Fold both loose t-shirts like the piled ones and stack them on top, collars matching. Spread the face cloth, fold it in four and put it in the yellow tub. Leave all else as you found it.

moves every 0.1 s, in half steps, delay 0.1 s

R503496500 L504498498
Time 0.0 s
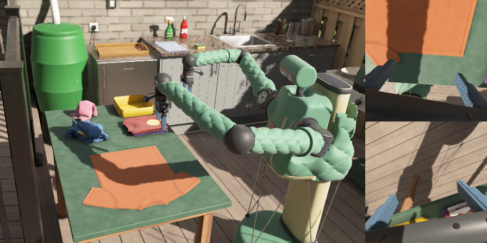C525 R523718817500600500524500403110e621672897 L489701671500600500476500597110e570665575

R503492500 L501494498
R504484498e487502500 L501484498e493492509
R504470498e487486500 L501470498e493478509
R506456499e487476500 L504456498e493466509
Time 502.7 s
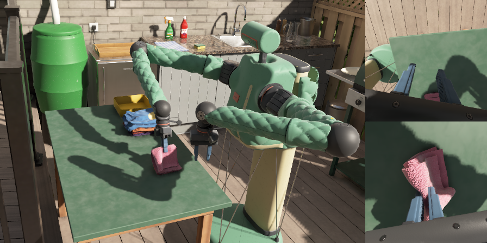C525 R496737665512596473539471413010e452645794 L536702594500600500400500492039e645636533

hold
hold
R503498502
hold
R502488504
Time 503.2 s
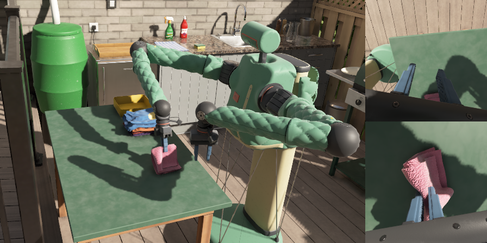C525 R496737665512596473539471413010e452645794 L536702594500600500400500492039e645636533

R499462507500502500500
R497432513500504500500e509466515
R495408519502506501500e513450526
R493398528502508501500e517450536
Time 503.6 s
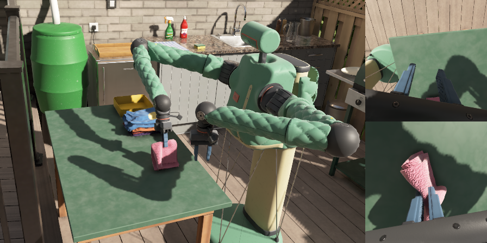C525 R495728667512596473537471412010e453641797 L536702594500600500400500492039e645636533

R491404537502508501500e520458546
R489414543500510500500e522466550
R485422552501518498500e524470560
R479426562501524498500e529472569
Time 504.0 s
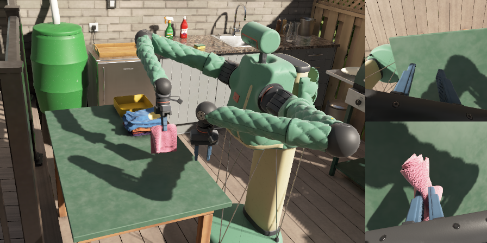C525 R493709674509596473531472409010e457631807 L536702594500600500400500492039e645636533

R476430575503526500500
R471434584502526501500
R470438593502526501500
R466448598500526500500e551504604
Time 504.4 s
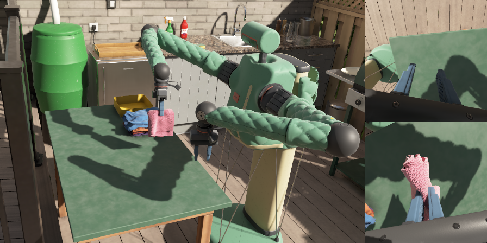C525 R487696689504596473514473405009e465626825 L536702594500600500400500492039e645636533

R463458601501526498500e553512601
R465470600503526500500e551522597
R467484596503528500500e550528585
R467492596502530501500e554532586
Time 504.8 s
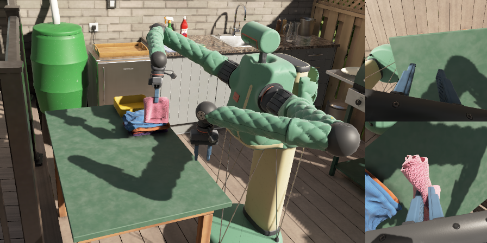C525 R480688709499596474497474404009e476628847 L536702594500600500400500492039e646636533

R469496598500532500500e558536582
R469494598500532500500e559542580
R469496600500532500500e561546574
R469496600500532500500e564546571
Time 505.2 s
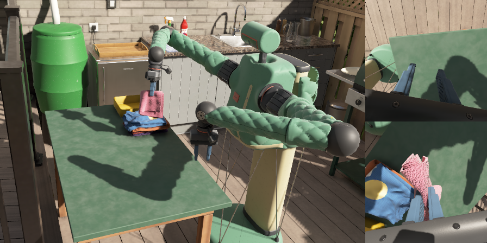C525 R473687729494596474475474407009e489636867 L536702594500600500400500492039e646636533

R467496599500532500500
R465494602502532501500
R468498602503532500500
R468496602503532500500
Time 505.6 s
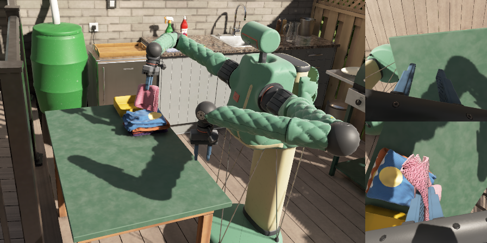C525 R465687750488596476455474414009e503647882 L536702594500600500400500492039e645636533

R467496599500532500500
R466496598500532500500
R463498598500532500500
R463498595502530501500
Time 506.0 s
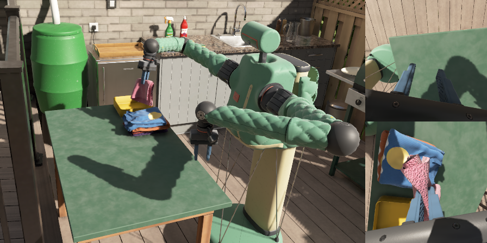C525 R458687770484597480437474427009e517658893 L536702594500600500400500492039e645636533

R463500595502528501500
R461504591502526501500
R456510595500526500500e539534515
R454518591500524500500e533530513
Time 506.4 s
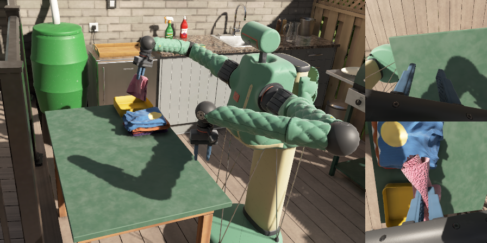C525 R449688790480597483424474440009e529666899 L536702594500600500400500492039e645636533

R452524590502524501500e527528508
R452528587502524501500
R453534582502522501500
R456540578502520501500
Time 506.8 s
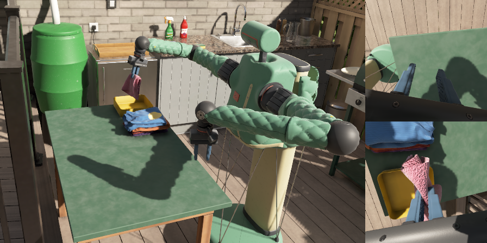C525 R438694808478597487415474453009e536673901 L536702594500600500400500492039e645635533

R460546570502514501500
R463554563e510510503
R467560551e506508502
R474560543500502500500e506506502
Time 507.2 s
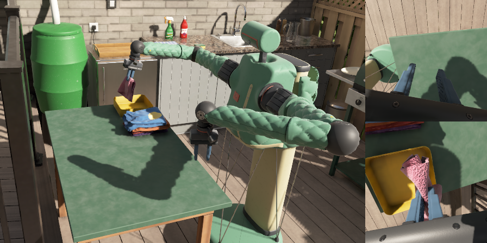C525 R429705823477597489412475460009e541675903 L536702594500600500400500492039e645636533

R482546529
R489530517
R497516508
hold
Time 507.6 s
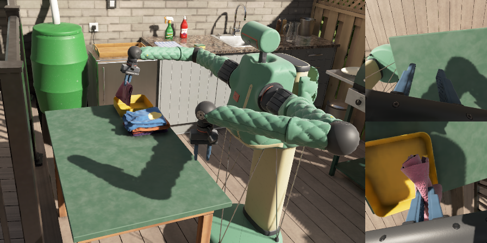C525 R425715828477597489412475460009e542677903 L536702594500600500400500492039e645636533

hold
R503494500
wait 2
R502494497
R504494495
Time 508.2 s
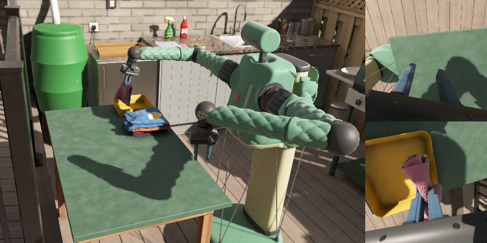C525 R425715828477597489412475460009e543677903 L536702594500600500400500492039e645636533

hold
hold
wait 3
R508504499499502502500
R514514498
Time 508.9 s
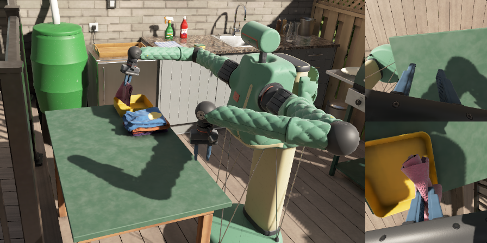C525 R425715828477597489412475460009e542677903 L536702594500600500400500492039e645636533

R520524498
R521530499
R521534499e513512503
R517536501500502503500
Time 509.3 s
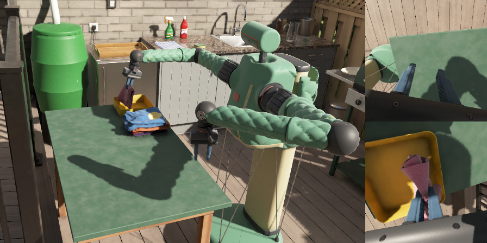C525 R429721828476597489412474461009e546678904 L536702594500600500400500492039e645636533

R514536501
R516538502500500503500
R518534504498500503500
R519534505498500503500
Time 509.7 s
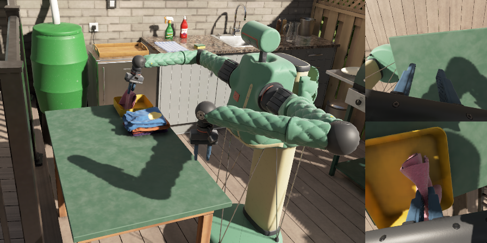C525 R431729828475596489412472461009e550680905 L536702594500600500400500492039e645635533

R522534507498502503500e520514503
R524532509499502504500e525516504
R524530509499500504500e523514503
R524530509499500504500e528514504
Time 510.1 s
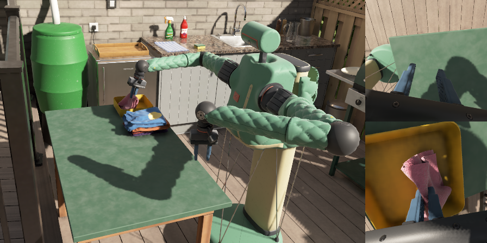C525 R436737830472595488413470462009e555684906 L536702594500600500400500492039e645636533

R524532509498500503500
R524532509
R524532509499500502500
R524530509500502503500
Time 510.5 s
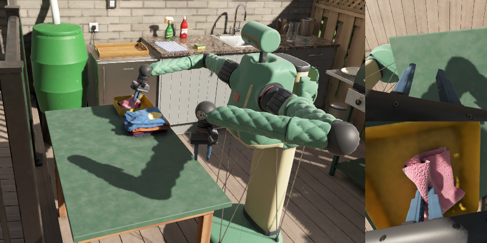C525 R440744832471595487413468461009e562686907 L536702594500600500400500492039e645636533

R524530509
R521526506499500502500e513508500
R516520505e508510499
R512514504
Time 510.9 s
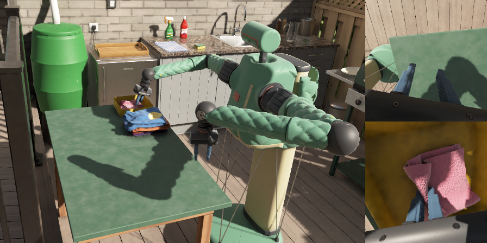C525 R444751834470594487414467462009e567688908 L536702594500600500400500492039e645636533

hold
hold
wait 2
R497486498
R492474494
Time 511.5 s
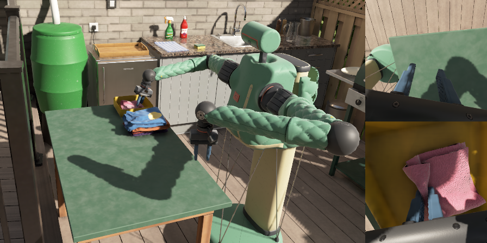C525 R445752834470594486414467462009e568689908 L536702594500600500400500492039e645636533

R486460492
R482452491e471492498
R480450489502500501500e465490495
R477450487e467492497
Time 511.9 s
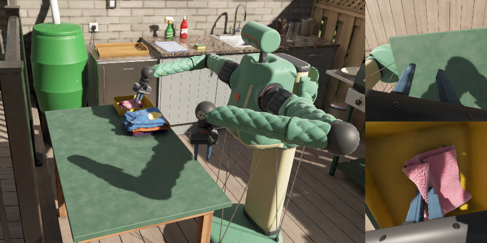C525 R442746833470595486414467462009e565687907 L536702594500600500400500492039e645636533

R477452487
R476454489499500502500
R476454489
R474452487499500504500
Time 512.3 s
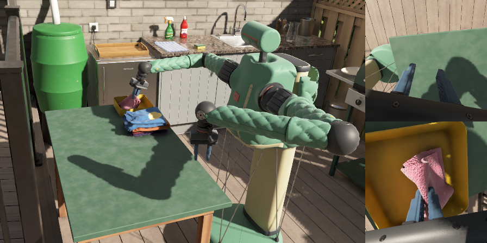C525 R437737831470595487414467461009e559685907 L536702594500600500400500492039e645636533

R473454486e464488494
R473456486e458486492
R470454486498500503500e456484491
R470454484496500505500e462482493
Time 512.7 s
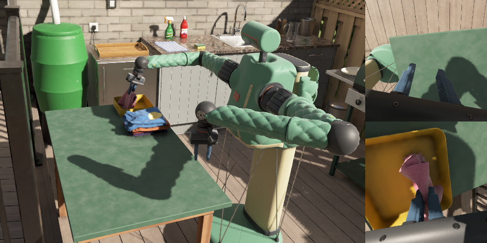C525 R431728828469594487414466461009e553683906 L536702594500600500400500492039e645636533

R467454484498502506500e461480492
R467462484498502506500e459480491
R467476484498500506500
R468490485498500506500
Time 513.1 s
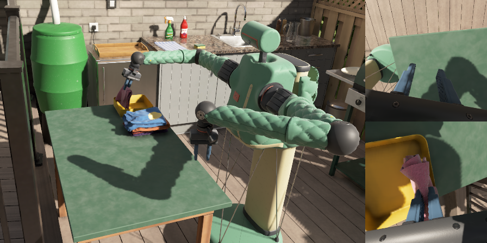C525 R424720825466593485415463462009e546679904 L536702594500600499400500492039e645636533

R473496486498500506500
R482500488498500506500
hold
R498496499
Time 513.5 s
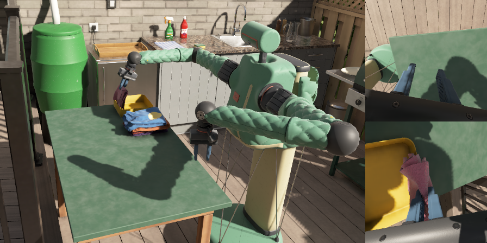C525 R418720822463592484416460463009e542677903 L535702594500600500400500492039e645636533

hold
R501496498
hold
hold
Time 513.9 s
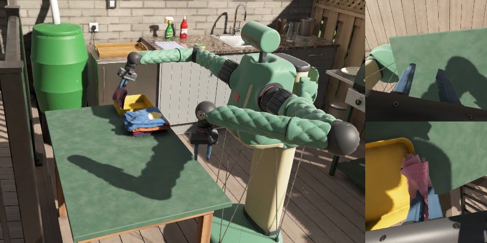C525 R417720822463591484417460463009e541676903 L536702594500600499400500492039e645636533

hold
hold
hold
hold
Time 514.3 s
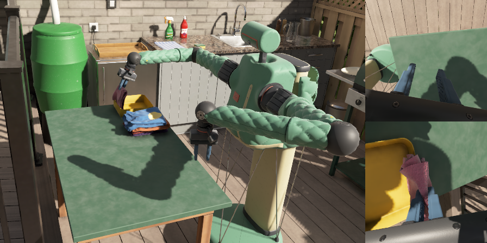C525 R417720822463591484417460463009e541676903 L536702594500600500400500492039e645636533

hold
R503506500499500502500
R503518500499500504500
R504524501499500504500
R508524503499500504500
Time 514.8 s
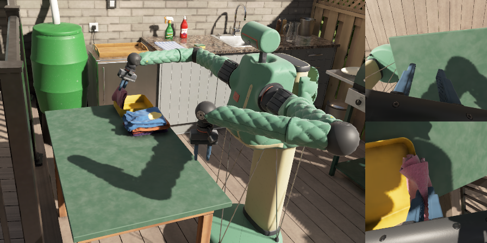C525 R417722822462591483417459463009e542677903 L536702594500600500400500492039e645636533

R517522508498500503500
R527518511496500505500e525518504
R531514512e529522505
R533510513499500504500e533522506
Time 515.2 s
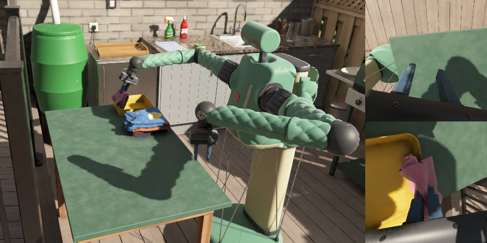C525 R420727824460590482418457463009e546679904 L535702594500600500400500492039e645636533

R533508513499500504500e532518505
R534510512e532518505
R531512512e528516504
R531512512e526514503
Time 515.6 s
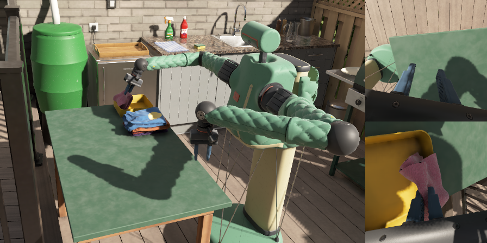C525 R426730826459589482419455463009e555684906 L536702594500600500400500492039e645636533

R530514511
R530516511
R528518510
R528518510
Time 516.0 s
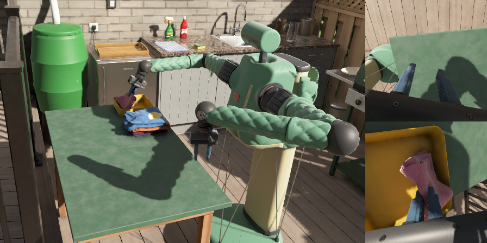C525 R432734829459589482419455463009e562687907 L536702594500600500400500492039e645636533

R527520511501500498500e516508500
R527520511e516508500
R525522510502500497500e514506501
R525524510501500496500
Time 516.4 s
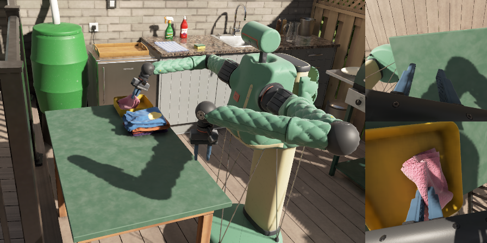C525 R437738831460590482418456463009e567689907 L536702594500600500400500492039e645636533

R524522509501500496500
R522524507502500494500
R522524507502500494500
R521526506503500492500e497498500
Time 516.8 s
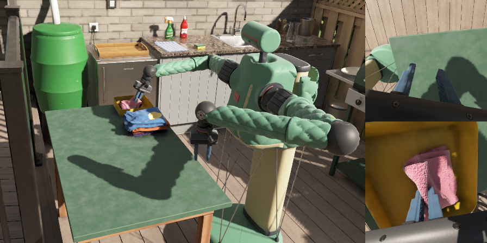C525 R442744834463591483417459463009e570689908 L536702594500600500400500492039e645636533

R521526506503500492500e493496499
R516522505503500492500e492494501
R513516506503500492500e487494500
R510510503502500494500
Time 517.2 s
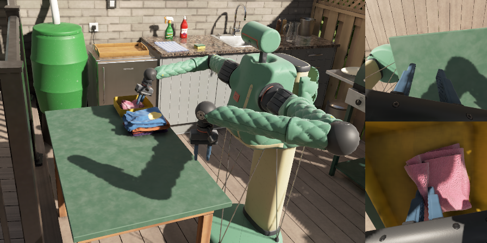C525 R445750835467593485415464462009e571689908 L536702594500600500400500492039e645636533

R507504501502500497500
hold
R501496498501500498500
hold
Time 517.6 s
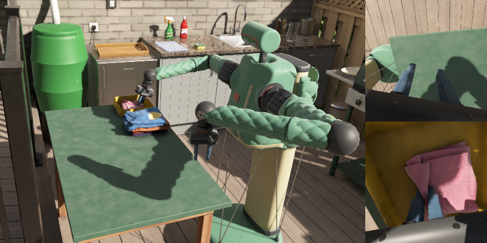C525 R446752836470594487414467461009e570688908 L536702594500600500400500492039e645636533

R503496500501500498515
R506494502503500492500
R508492503507500485527
R512486504509500479500
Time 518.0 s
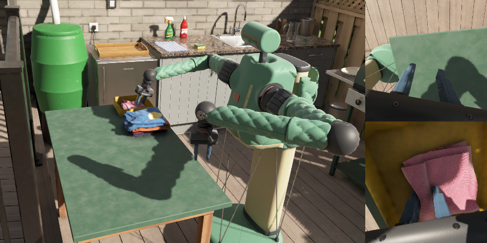C525 R446752836472595487413469461024e569688908 L536702594500600499400500492039e645636533

R516482505509500479503
R515472504508500483500e471488498
R512468502504500488500
R509464502503500492500
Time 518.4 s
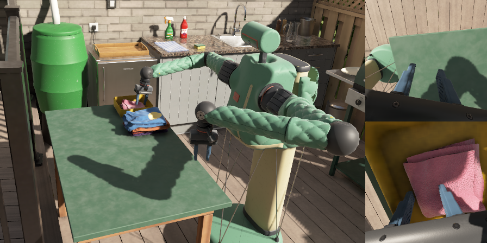C525 R449749837485599493410483460046e564684908 L535702594501600500400500492039e645636533

R509466502
R504468501502500497500
R504468501
R503468500501500498500e487500497
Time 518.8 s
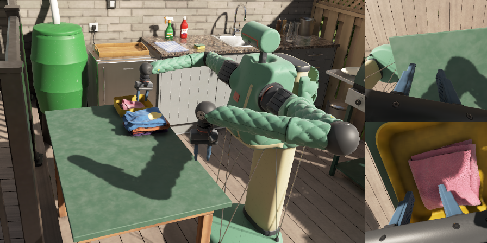C525 R450742837489599495409488459046e563683908 L536702594500600500400500492039e645636533

R506472499500500497500e491502498
R503476500e487498497
R503482500501500498500e490496500
hold
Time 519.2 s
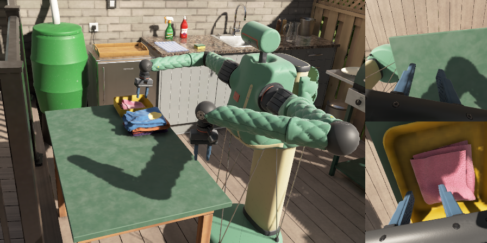C525 R450737837491599495409489459046e562683908 L536702594500600499400500492039e645636533

hold
hold
R504472501501500498504
R508446503502500497510
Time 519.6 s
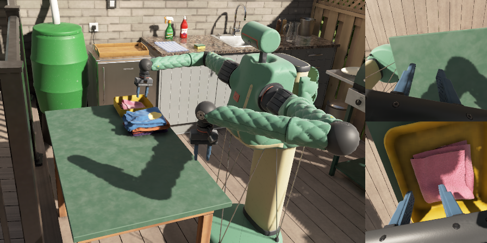C525 R450736837491599496409490459046e562683907 L536702594500600500400500492039e645636533

R512422507501500496500e493498499
R517410511502500494505e493504499
R523404513502500494500e491500498
R527406514504500495504e493496499
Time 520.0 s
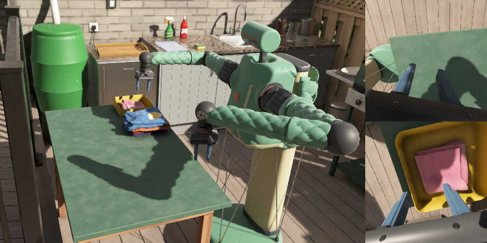C525 R452723839494600497409493459061e562684907 L536702594500600500400500492039e645636533

R534408519504500495500
R541412522502500494503e509476505
R544422522502500494500e515460507
R544430519502500494500e521454509
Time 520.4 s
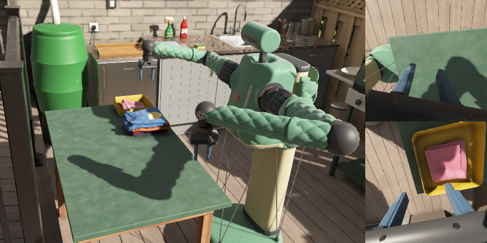C525 R458705843497600499409497459068e563682908 L535702594500600500400500492039e645636533

R536446516e518458506
R528460512e515462504
R516480505501500498500
hold
